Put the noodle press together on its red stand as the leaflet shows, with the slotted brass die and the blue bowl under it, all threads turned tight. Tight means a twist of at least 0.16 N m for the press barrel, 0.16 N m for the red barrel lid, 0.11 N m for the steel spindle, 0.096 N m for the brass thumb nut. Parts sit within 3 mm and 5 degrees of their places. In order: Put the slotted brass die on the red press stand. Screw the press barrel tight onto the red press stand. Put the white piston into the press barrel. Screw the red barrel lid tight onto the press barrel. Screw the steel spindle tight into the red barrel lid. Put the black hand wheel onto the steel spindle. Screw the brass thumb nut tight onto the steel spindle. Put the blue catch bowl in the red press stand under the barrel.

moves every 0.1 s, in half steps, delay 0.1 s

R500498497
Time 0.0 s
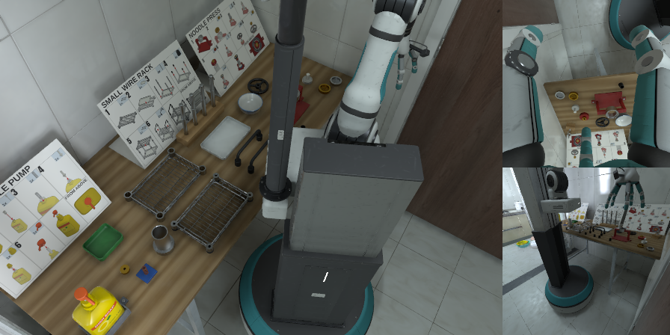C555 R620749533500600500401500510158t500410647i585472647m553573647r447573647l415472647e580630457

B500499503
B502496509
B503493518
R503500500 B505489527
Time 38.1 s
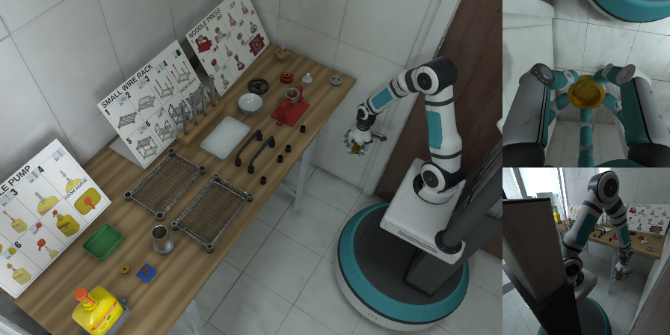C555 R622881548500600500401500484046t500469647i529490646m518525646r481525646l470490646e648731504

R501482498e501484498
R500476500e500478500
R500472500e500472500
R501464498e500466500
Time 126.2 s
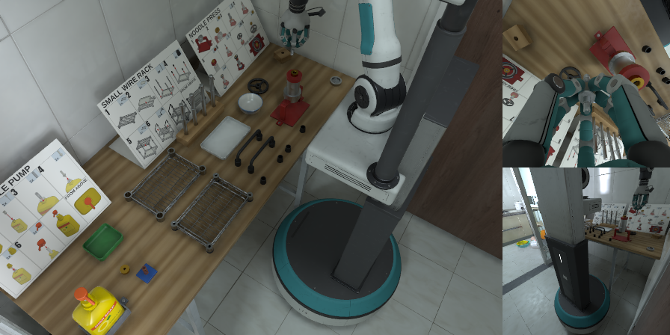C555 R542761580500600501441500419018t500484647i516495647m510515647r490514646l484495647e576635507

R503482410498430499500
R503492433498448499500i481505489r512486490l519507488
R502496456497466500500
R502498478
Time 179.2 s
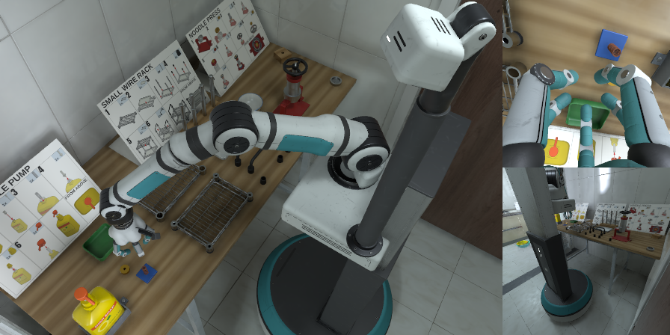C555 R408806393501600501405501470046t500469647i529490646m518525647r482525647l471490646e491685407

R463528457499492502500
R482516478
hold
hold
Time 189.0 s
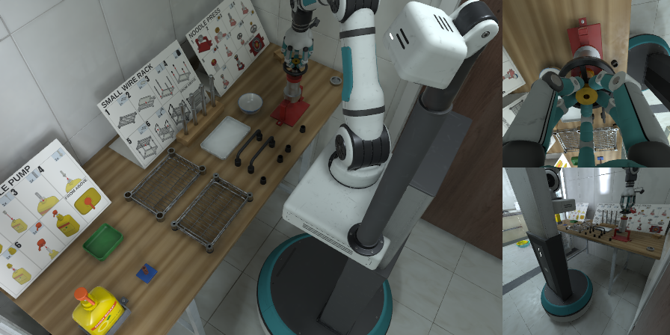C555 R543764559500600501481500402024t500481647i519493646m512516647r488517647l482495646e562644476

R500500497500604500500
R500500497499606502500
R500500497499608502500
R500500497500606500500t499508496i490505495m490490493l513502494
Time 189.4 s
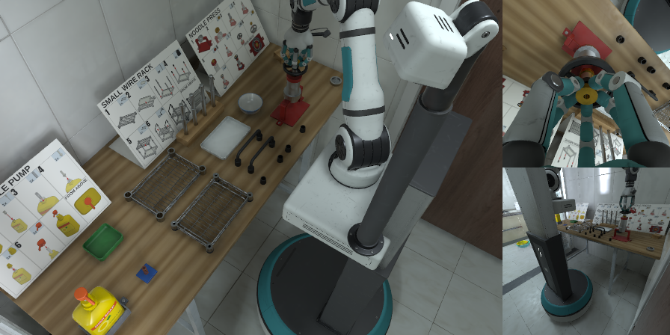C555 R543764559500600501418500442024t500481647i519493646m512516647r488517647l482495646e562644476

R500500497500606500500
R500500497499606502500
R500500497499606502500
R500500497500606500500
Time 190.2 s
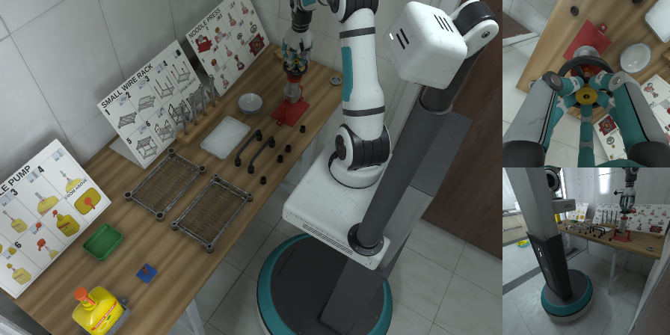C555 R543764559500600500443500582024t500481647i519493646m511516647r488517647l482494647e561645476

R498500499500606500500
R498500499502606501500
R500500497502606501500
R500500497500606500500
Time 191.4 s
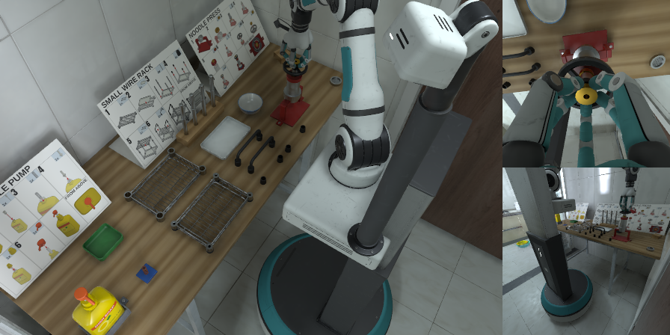C555 R543764559500600500598500480024t500481647i519494647m511516647r488517647l482494646e561645476

R501500498500604500500
R501498498500604500500
R501498498500584500500
R501498498500544500500
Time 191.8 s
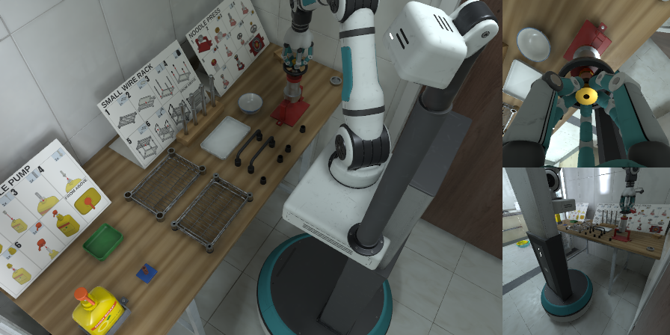C555 R543764559500600500555500416024t500481647i519494647m511516647r488517647l482494646e561645476

Rt499508496i490505494m492488493r508489493l513503493
hold
hold
Rt500504498i494503497m495494496r505494496l507502496
Rt500501500i499500500m499499500r500499500l501500500
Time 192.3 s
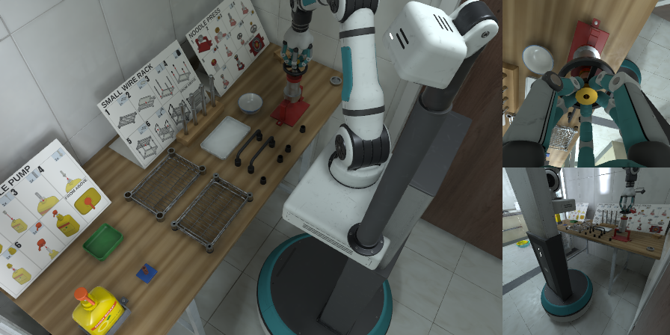C555 R543764559500600500538500407025t500480647i519494647m512517647r487518647l481494647e561645476

Rt500499500i501500500m500501500r500501500l499500500
R500500497500498500500
R500500497500494500500t500499499m500500499r500500499l500500499
R501500498500484500500t500499500i501500500m501501500r499501500l499499500
R501498498502460501500t500495500i504498500m503503500r497504500l495498500
R501498498502434501500t500494500i505498500m504504499r497504500
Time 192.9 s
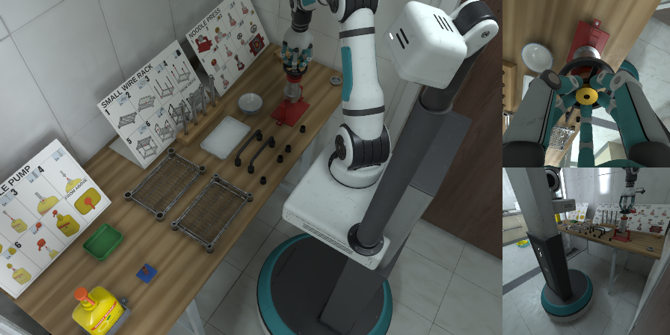C555 R543764559500600500543500410028t500479647i521494647m512518647r486519647l480494647e561645476

R503498497500412500500t500496500i503499500m503503499r499502500
R501498496501400498500t500499500m501501500
R500498497500398500500
R501498498500398500500
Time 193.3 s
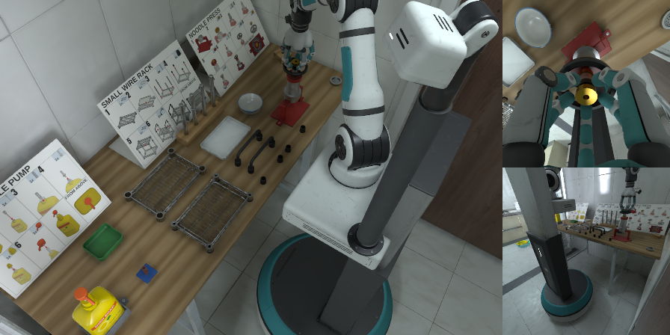C555 R543764559500600500587500451037t500474647i525492647m516522646r484522647l475492647e561645476

R503498497500396500500
R503498497500396500500
R503498497500396500500
R501498498502396501500
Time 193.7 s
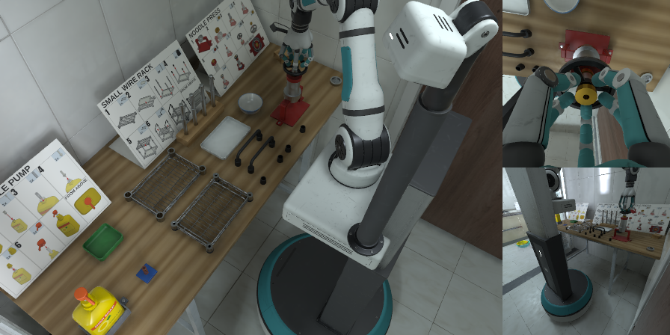C555 R543764559500600500596500527037t500474647i525492647m515521647r485522647l475492647e561645476

R501498498502396501500
R503498497500398500500
R503498497500398500500
R501498498500396500500
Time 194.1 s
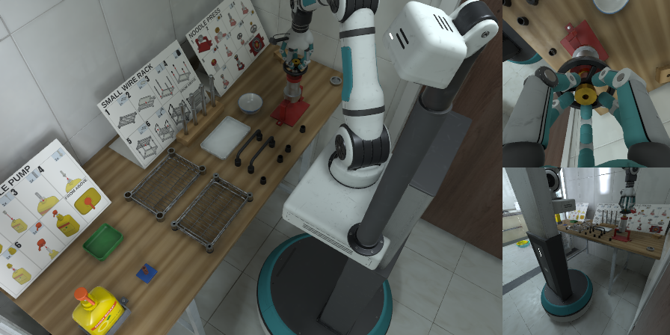C555 R543764559500600500550500587037t500474647i525492647m515521647r485522647l475492647e562645476

R500498497500396500500
R500498497500396500500
R501498498501396498500
R501498498501396498500
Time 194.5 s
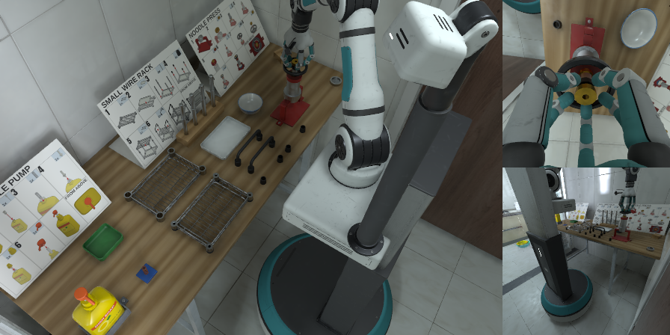C555 R543765559499600500474500597037t500474647i525492647m515521647r485522647l475492647e562645476

R501496498500396500500
R503496497500398500500
R503498497500398500500
R500498497500396500500
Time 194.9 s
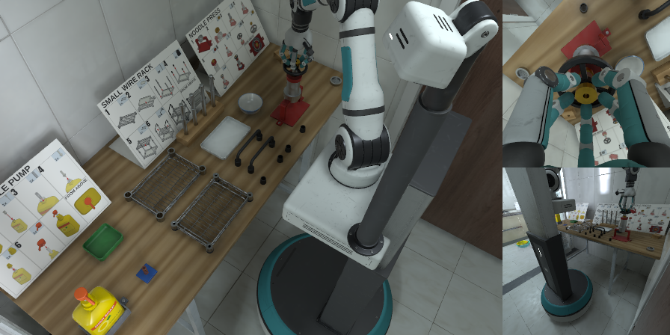C555 R543764559500600500413500550037t500474647i525492647m515521647r485522647l475492647e562645476

R500498497500396500500
R501498498500396500500
R501498498500396500500
R501498498502396501500
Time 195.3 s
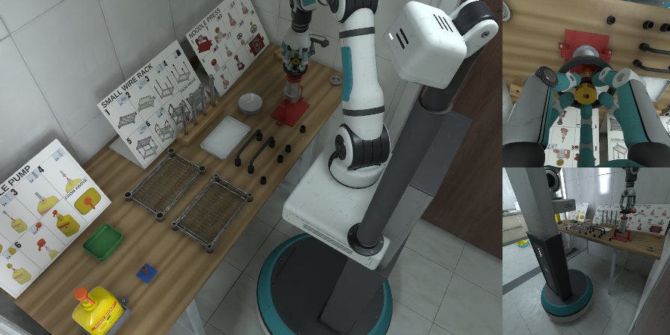C555 R543764559500600500403500474037t500474647i525492647m515521647r485522647l475492647e561645476

R501498498502398501500
R503498497501398498500
R503498497501396498500
R500498497500396500500
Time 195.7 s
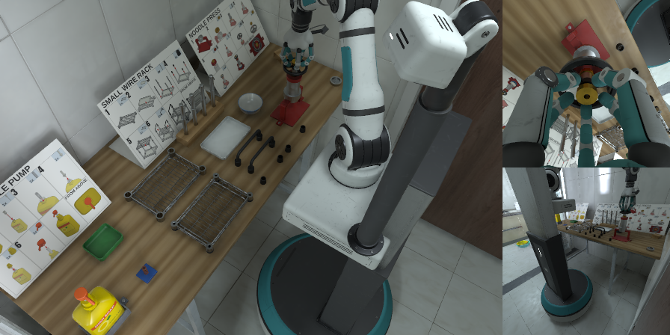C555 R543764559500600500449500414037t500474647i525492647m515521647r485522647l475492647e561645476

R501498498500416500500
R501498498500456500500
hold
hold
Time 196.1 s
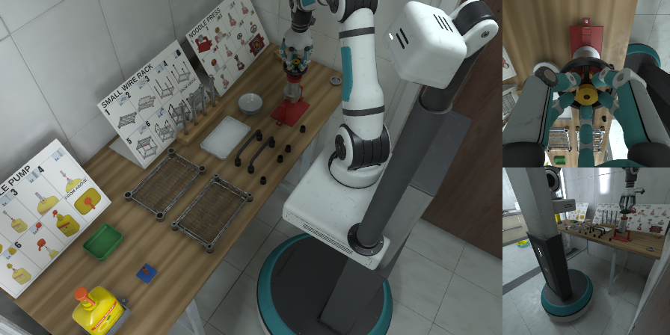C555 R543764559500600500505500400037t500474647i525492647m515521647r485522647l475492647e561645476

R503498497502502501500t500501500i498500500m499498500r501498500l502500500
Rt500505500i495501500m497495500r503495500l505502500
R500496497500502500500r503495500
R500498497t500505500i495502500m496495500r504495500l505502500
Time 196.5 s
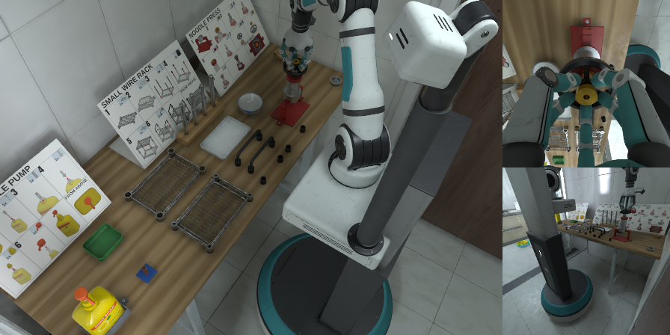C555 R543764559500600501505501400033t500476647i523492647m515520647r485520647l477492647e562645476

R501498498500506500500t500505500i495502500m498497500r504495500l505502500
R501498498500516500500t500505500i499500499m499500499r503497499l501500499
R501500498500540500500t500503498i495502497m496495497r504495497l505501497
R501500498500566500500t500506496i490504494m492490494r506490493l510503494
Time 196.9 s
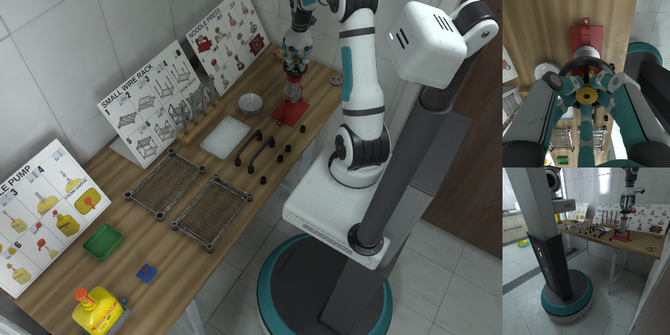C555 R543764559500600500499500400025t500480648i520493648m513518648r488517648l480494648e561645476

R503498497500588500500t500509494i485505492m489486491r509486491l515504492
R501498498500600500500
R501498498502602501500m490488492r509488492l513505493
R501498498502604501500
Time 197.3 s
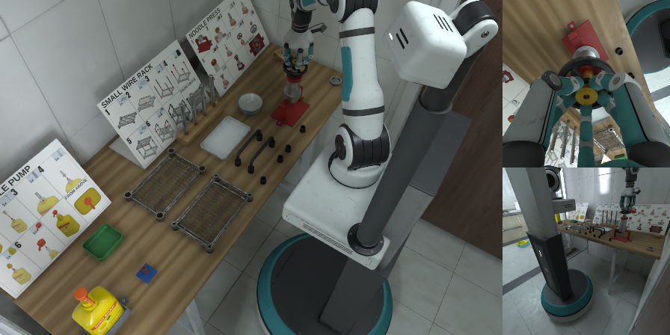C555 R543765559500600500442500419023t500481646i519494646m513516647r489515647l481493646e561645476

R501498498500604500500
R500498497500604500500
R500498497500604500500
R501498498500604500500
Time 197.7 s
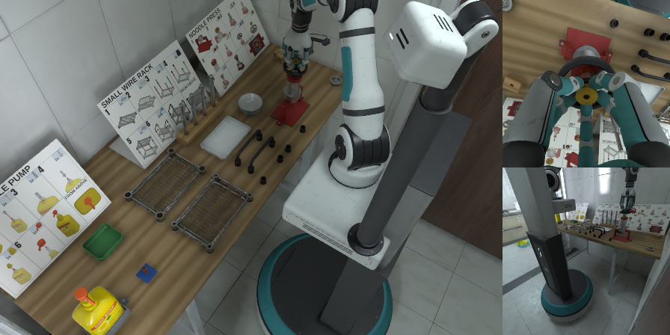C555 R543765559500600500401500484023t500481646i519493646m513516647r489515647l481493646e561645476

R501498498500604500500
R500498497500602500500
R500498497500602500500m489489492
R501498498502604501500
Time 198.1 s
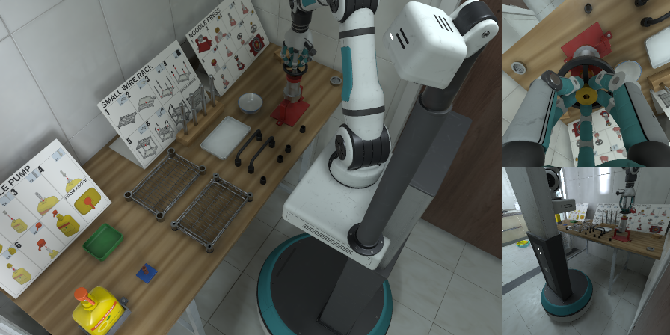C555 R543765559500600500418500558023t500481646i519493646m513516647r489515647l481493646e561645476

R501498498502604501500
R501498498499604502500
R501498498499604502500
R501498498500604500500
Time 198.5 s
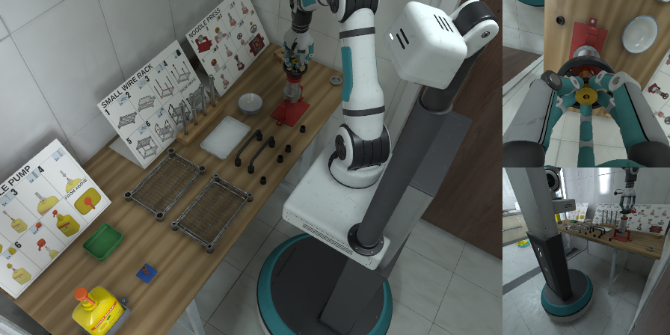C555 R543765559500600500483500598023t500481646i519493646m513516647r489515647l481493646e561645476

R500498497500604500500
R498498499500604500500l512506493
R501498498500604500500
R501498498500604500500
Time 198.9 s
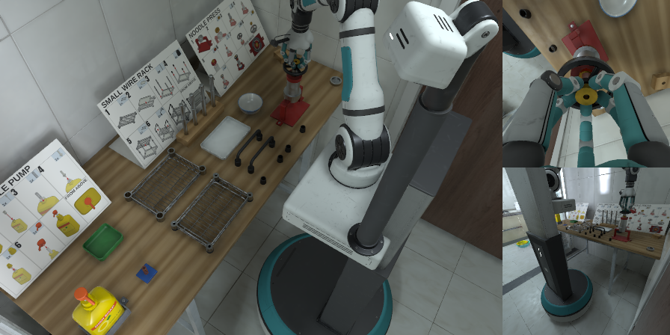C555 R543765559500600500557500582023t500481646i519494646m512516647r488515647l481493646e561645476

R501498498500604500500
R501498498500604500500
R501498498502604501500
R501498498502602501500
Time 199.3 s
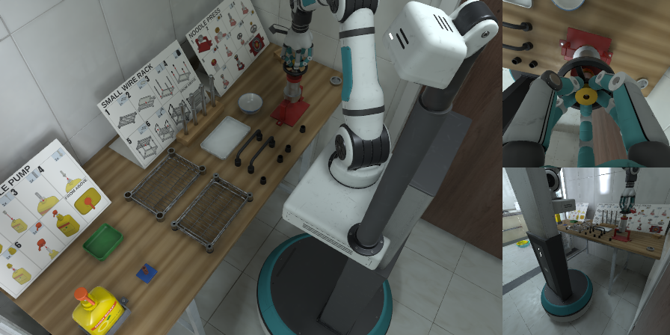C555 R543765559500600500598500517023t500481646i519494646m512516647r488515647l481494646e561645476

R501498498500602500500
R501498498500604500500
R501498498500604500500
R501498498500604500500
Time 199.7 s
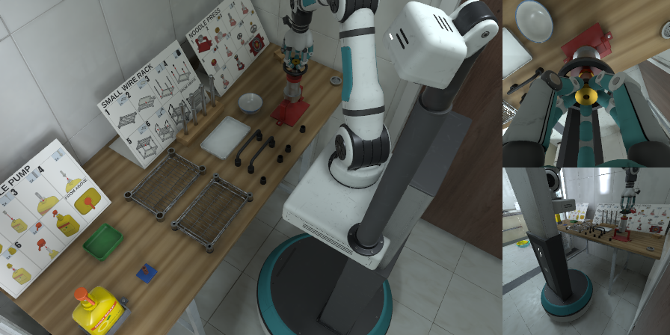C555 R543765559499600500582501443023t500481646i519494646m512516647r488516647l481494646e562645476

R501498498500584500500m489490493r509487492l512506494
R501498498500544500500
hold
hold
